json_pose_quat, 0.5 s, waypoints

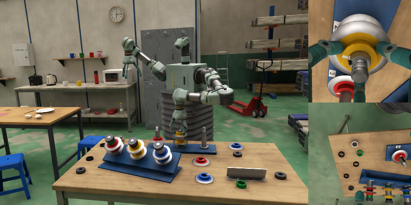R 372 -257 463, 0 0 -100, 0 100 0, 142, tips 0 -82 147, 71 41 147, -71 41 147. L 378 223 122, 0 0 -100, 21 98 0, 52, tips 0 34 146, 29 -17 146, -30 -17 146. Base. Camera 1517 1171 647, -68 -70 -21, -71 70 -5
{"right": {"position": [0.372, -0.257, 0.463], "rotation": [0.000, -0.001, -1.000, 0.000], "gripper": 0.142, "thumb": [0.000, -0.082, 0.147], "index": [0.071, 0.041, 0.147], "middle": [-0.071, 0.041, 0.147]}, "left": {"position": [0.378, 0.223, 0.122], "rotation": [0.002, 0.104, 0.995, 0.000], "gripper": 0.052, "thumb": [0.000, 0.034, 0.146], "index": [0.029, -0.017, 0.146], "middle": [-0.030, -0.017, 0.146]}, "base": [0.000, 0.000, 0.000]}

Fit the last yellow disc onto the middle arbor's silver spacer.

{"right": {"position": [0.373, -0.257, 0.462], "rotation": [0.001, -0.001, -1.000, -0.001]}, "left": {"position": [0.377, 0.223, 0.122], "rotation": [0.000, 0.109, 0.994, 0.000], "gripper": 0.069, "thumb": [0.000, 0.041, 0.146], "index": [0.038, -0.022, 0.147], "middle": [-0.036, -0.021, 0.147]}, "base": [0.000, -0.001, -0.001]}
